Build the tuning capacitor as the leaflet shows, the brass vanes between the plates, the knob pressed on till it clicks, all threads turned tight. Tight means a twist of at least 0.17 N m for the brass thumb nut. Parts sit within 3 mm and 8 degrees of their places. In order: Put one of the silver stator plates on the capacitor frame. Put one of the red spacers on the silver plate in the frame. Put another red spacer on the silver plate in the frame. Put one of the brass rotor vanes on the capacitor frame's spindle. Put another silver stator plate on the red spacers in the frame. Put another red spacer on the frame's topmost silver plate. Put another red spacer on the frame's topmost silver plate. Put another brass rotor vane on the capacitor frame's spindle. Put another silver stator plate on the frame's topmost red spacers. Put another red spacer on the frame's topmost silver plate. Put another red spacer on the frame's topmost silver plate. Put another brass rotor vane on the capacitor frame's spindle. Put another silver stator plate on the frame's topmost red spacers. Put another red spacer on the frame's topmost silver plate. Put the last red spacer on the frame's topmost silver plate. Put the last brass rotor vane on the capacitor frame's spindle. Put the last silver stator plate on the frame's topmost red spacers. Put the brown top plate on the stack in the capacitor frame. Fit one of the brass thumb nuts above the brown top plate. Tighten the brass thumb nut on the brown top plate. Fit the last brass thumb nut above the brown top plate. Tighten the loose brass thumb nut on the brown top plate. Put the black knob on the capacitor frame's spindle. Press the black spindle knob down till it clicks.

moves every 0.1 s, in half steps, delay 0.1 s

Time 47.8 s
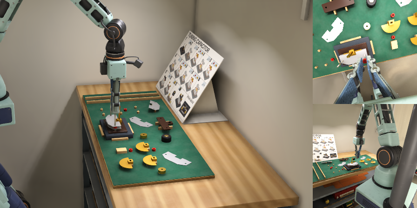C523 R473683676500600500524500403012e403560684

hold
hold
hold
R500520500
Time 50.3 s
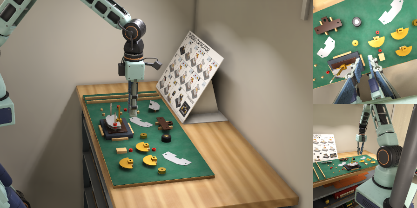C523 R492682661499600500517500402022e420571680

R560558454501506498500
R560558456501508498500
R555556457
R534534474499504498500
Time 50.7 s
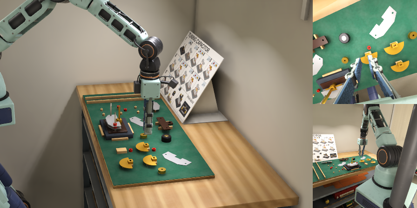C523 R505694652499600500512500401022e433585675

hold
hold
hold
R500522500
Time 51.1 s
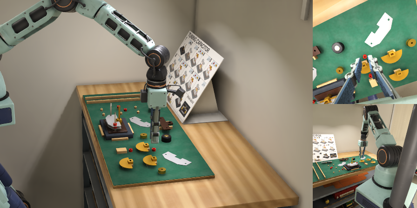C523 R508696649500600500511500401022e434587675

R500540500
R500546500
R500534500
R500520500
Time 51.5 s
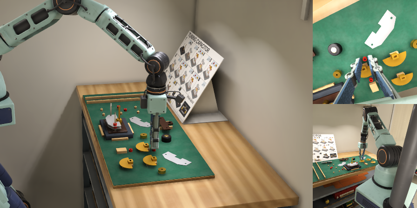C523 R508704649500600500511500401022e437591674

hold
R500500500
R500500500501500498488
R500500500
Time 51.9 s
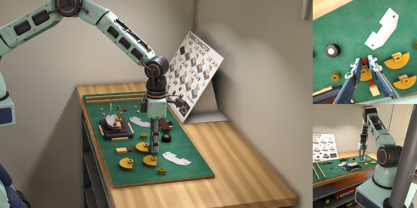C523 R508706649500600500511500401021e437591674

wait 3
R500500500500500500497
hold
hold
R500472500
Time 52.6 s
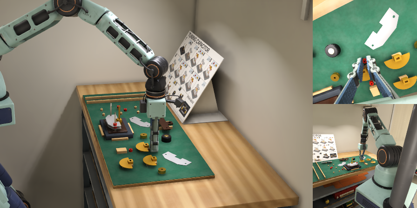C523 R508706649501600500511500401012e436590674

R497444503
R478428527
R457428552
R447426566
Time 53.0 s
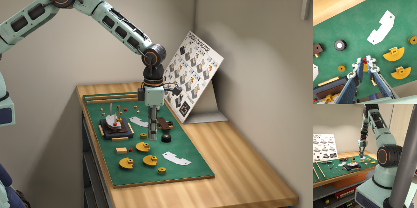C523 R504692655501600500511500401012e429580677

R443426565
R442434567
R439442572
R435462579
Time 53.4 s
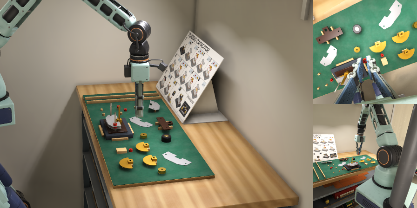C523 R491678670502600500511500401012e413567684

R432482583
R429494584
R429502584
R435520579
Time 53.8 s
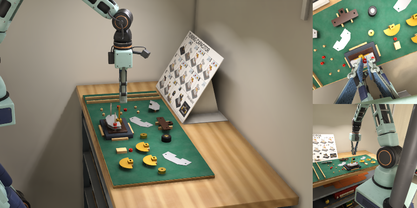C523 R474676690502600500511500401012e400559689

R442536569
R466528540
R488510513
R500500500
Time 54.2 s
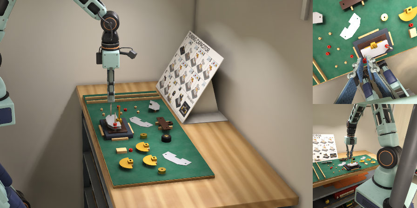C523 R468681697501600500511500401012e397558691

hold
R500502500
R500506500
R500510500499500502500
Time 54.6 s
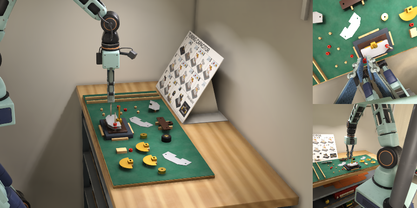C523 R468681697501600500511500401012e397558691

R500510500
R502508501
R500506500
R500508500
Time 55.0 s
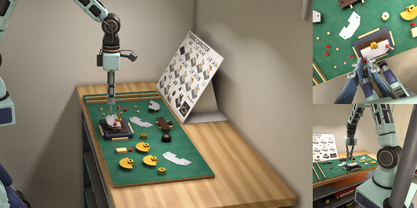C523 R468683697500600500511500401012e399559692

hold
hold
hold
R500518500
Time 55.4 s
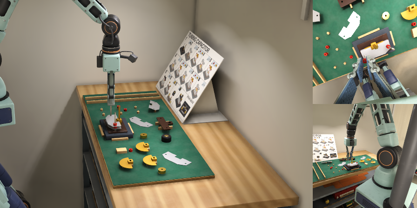C523 R468684697500600500511500401012e399559692

R500538500
R500548500
R500544500
R500532500
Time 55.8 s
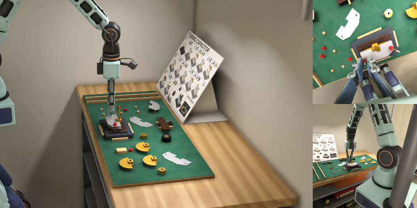C523 R468693697500600500511500401012e404562694

R500518500500500500509
R500508500
hold
hold
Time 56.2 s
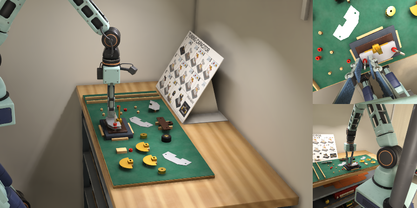C523 R468695697500600500511500401021e406563694

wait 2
R500468500
R500438500
R500422500
R504430493500498500507
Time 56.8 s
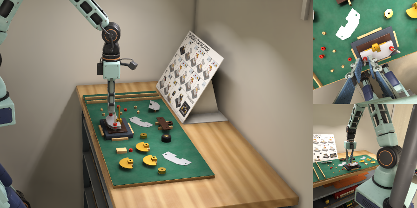C523 R468687697500600500511500401021e399559692

R523448469
R544468439500496500500e516506488
R557488422500494500500e536516489
R559498421500494500500
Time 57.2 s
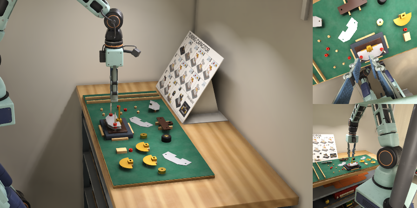C523 R474677689501600500514500401028e401560689

R557502420500494500500
R557504422500494500500
R557514422500494500500
R556526426498494499500
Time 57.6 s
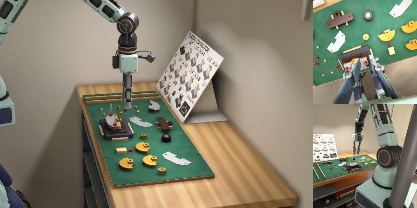C523 R486677672500600500518500402028e412566684

R550544431499494498500
R546556438501494498500
R544564439501494498500
R540562447499496498500
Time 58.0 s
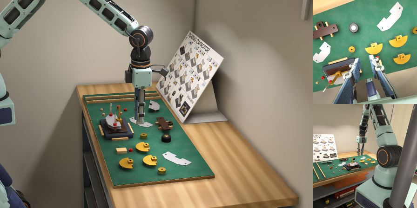C523 R497687657500600501523501403028e425576677

R524540467499498498500
hold
R501498502
hold
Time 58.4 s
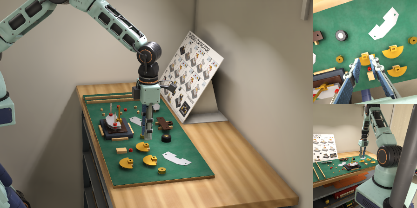C523 R501694651500600500524500403028e429580675

R500504500
R500520500
R500538500
R500542500
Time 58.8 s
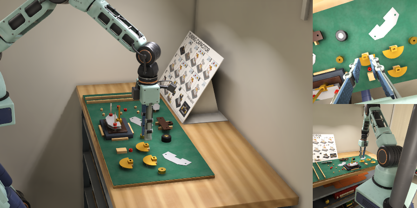C523 R501697651501600500524500403028e430582675

R500534500
R500520500
hold
hold
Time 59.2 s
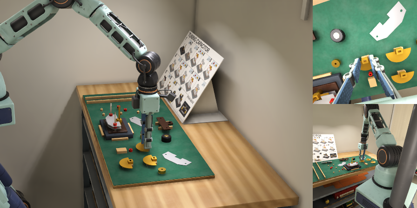C523 R502703651501600500524500403028e432584675

R498498499500500500486
hold
R500500500
hold
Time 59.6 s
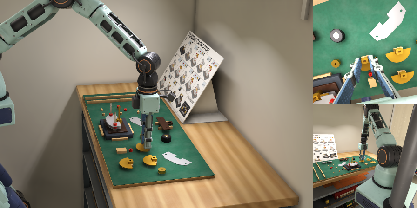C523 R501703651501600500524500403018e432584675

hold
hold
R500478500500500500496
R499454504
R486430519
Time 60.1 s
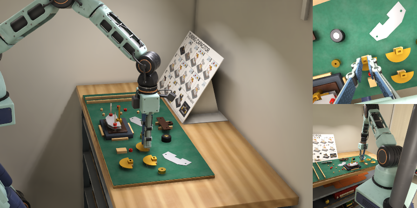C523 R502700651501600500524500403018e430582675

R473418536
R466414547
R463418552
R458438563
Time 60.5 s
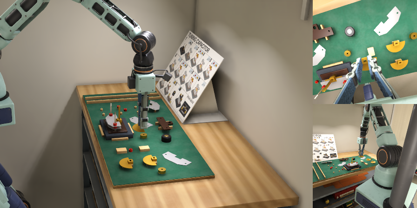C523 R496683659501600500524499403017e418570680

R450460575
R444482584
R442496584
R443514580
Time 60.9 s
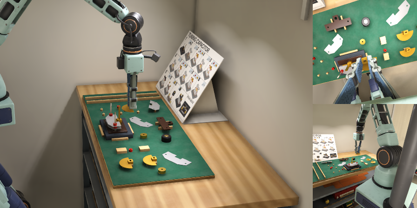C523 R485675676501600500524499403017e406562686

R449526573
R469520545
R489508516
hold
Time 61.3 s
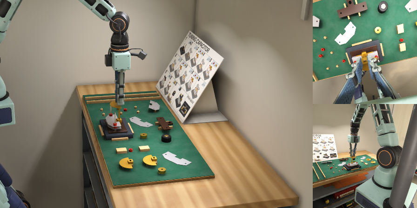C523 R476679688501600500524499403017e402560689

hold
hold
R500502500499500502500
R502506501
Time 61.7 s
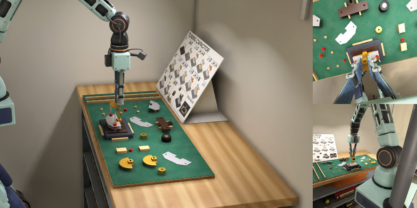C523 R476679688500600500524500403017e403561689

R502510501
R500508500
R500508500
R500506500
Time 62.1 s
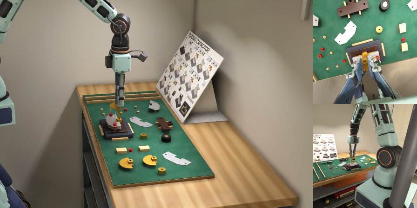C523 R476681688500600500524500403017e404561689

R500504500
hold
hold
R500520500
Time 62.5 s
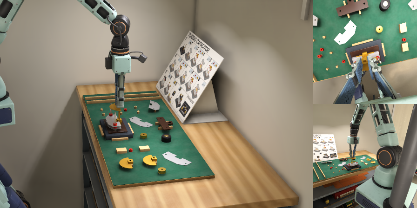C523 R476682688500600500524500403017e404561689

R500540500
R500550500
R500546500
R500532500
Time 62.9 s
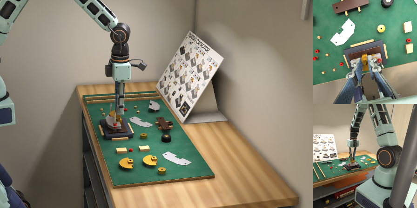C523 R476691688500600500524500403017e409565690

R500520500500500500510
R500510500500500500508
hold
hold
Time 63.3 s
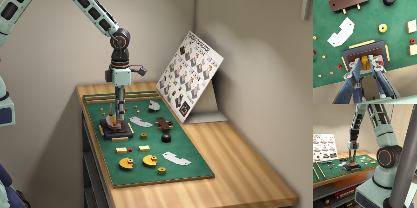C523 R476694688500600500524500403026e411566691

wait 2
R500472500e484490504
R500442500
R500428500
R502436501499496502540
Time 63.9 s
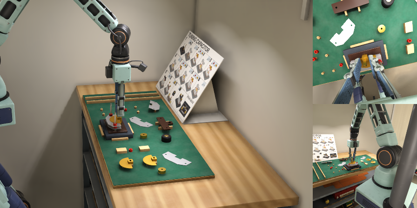C523 R476686688500600500524500403026e405562690

R515452514497486512540
R527472528492472523540
R542490543488466528540
R550498551488464528540
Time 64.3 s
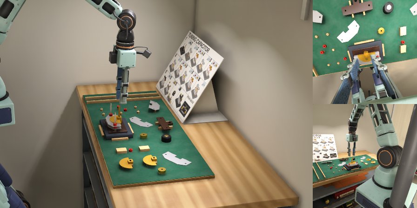C523 R480676692490599495538500407051e412567694

R550500551487466525540
R548502551485464525540
R546508546483464522530
R541518540484468520500
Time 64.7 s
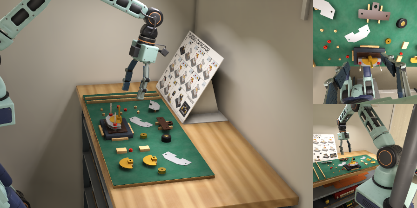C523 R491676703474594480560500420108e428586703

R526550526489480511500
R511586513
R503602503
R502596501502500501500
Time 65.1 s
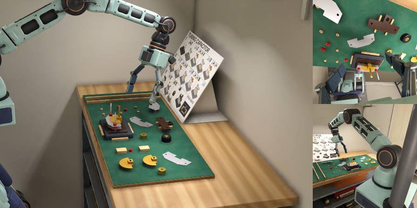C523 R495688707470591470569499428116e435600708

R500560500
R500520500
hold
R500500500
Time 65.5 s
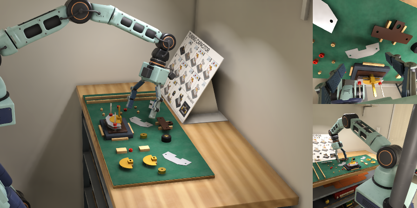C523 R495699707470591471569500428116e437604708

R500504500
R500520500
R500538500
R500544500
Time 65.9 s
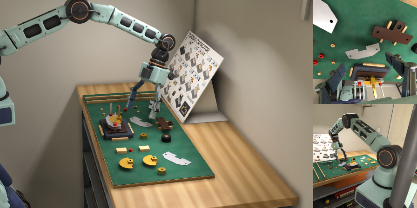C523 R495702707470591471569500428116e438606708

R500536500
R500520500
hold
hold
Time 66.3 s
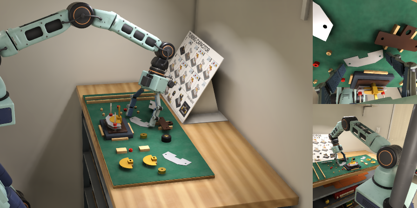C523 R495708707470591471569500428116e439608709

R500502500500500500500
hold
R500502500500500500490
R502502501500500500490
R502502501500500500490
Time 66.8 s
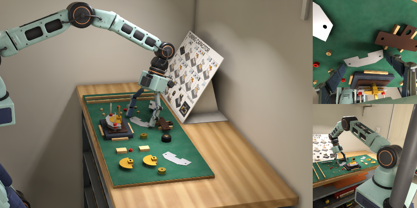C523 R495708708470591471569500428114e439608709

R501504498500500500490
hold
hold
hold
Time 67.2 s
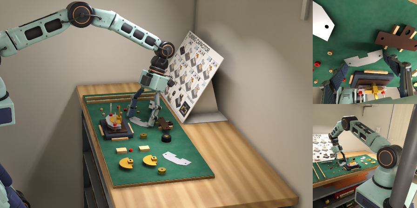C523 R495707708470591471569500428105e439608709

hold
R501470498500500500507
R499434498
R498408499
R500410500
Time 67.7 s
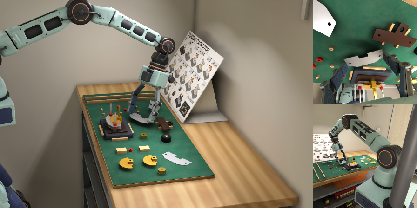C523 R495698707471591471569500428105e436601708

R502410501
R495418495499504502500
R468440473499520502500
R438466448500538500500
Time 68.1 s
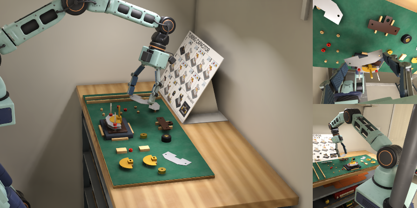C523 R494680707470591472567500426105e432592705

R422486435500544500500e454424471
R419498432500546500500
R426520438500546500500
R434534445500544500500
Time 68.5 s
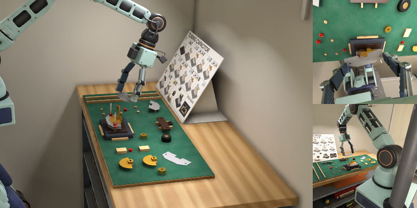C523 R478678693463591483540499408105e423578698

R461524467499528502500
R488508491
hold
hold
